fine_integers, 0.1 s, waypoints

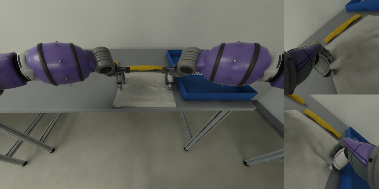R 614 -143 875, 0 0 -100, 100 3 0, 27, tips 15 24 124, 21 65 126, 4 66 125, -12 65 122. L 617 114 875, 1 0 -100, -100 4 -1, 28, tips 14 -24 124, 21 -67 125, 4 -67 125, -12 -65 122. Base. Head 0 46. Camera 187 0 1239, 70 0 -72, 0 -100 0
61378,-14286,87529,21809,22569,30,2674,1482,2380,12421,2121,6468,12564,395,6639,12495,-1240,6516,12154,61659,11396,87518,-21742,22651,-105,2849,1450,-2356,12412,2134,-6710,12533,404,-6700,12482,-1233,-6538,12150,0,0,0,0,8003

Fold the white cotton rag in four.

61359,-14353,87407,21813,22568,-4,1868,1478,2616,12417,2121,5868,12564,395,6239,12495,-1240,6016,12154,61624,11362,87347,-21759,22657,-57,2084,1550,-2756,12412,2134,-6210,12533,404,-6300,12482,-1233,-6038,12150,-42,62,0,0,7979
